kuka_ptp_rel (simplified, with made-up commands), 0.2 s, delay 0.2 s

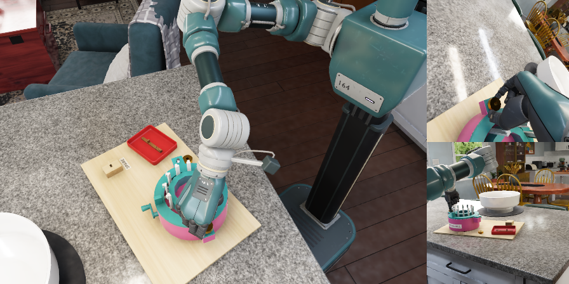R joints 107 24 -111 93 -104 52 -130, 608 28 106, -2 -6 -100, 90 44 -4, 13, tips 15 27 124, 15 67 126, 6 44 74, -10 41 66, -21 40 59. Torso joints 717. Base. Camera 785 281 721, -41 -52 -75, -78 62 -1

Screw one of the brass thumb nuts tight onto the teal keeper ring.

PTP_REL {A1 0.31, A2 -2.54, A3 -0.45, A4 -0.83, A5 -0.75, A6 5.64, A7 9.23}
GRIP(0.0)
SET_thumb({thumb_x 2.2, thumb_y 14.1, thumb_z -7.6})
SET_index({index_x 3.0, index_y -13.8, index_z -8.0})
SET_middle({middle_x 0.0, middle_y 0.1, middle_z -1.6})
SET_ring({ring_x 0.0, ring_y 0.0, ring_z -1.6})
SET_little({little_x 0.0, little_y 0.0, little_z -1.0})
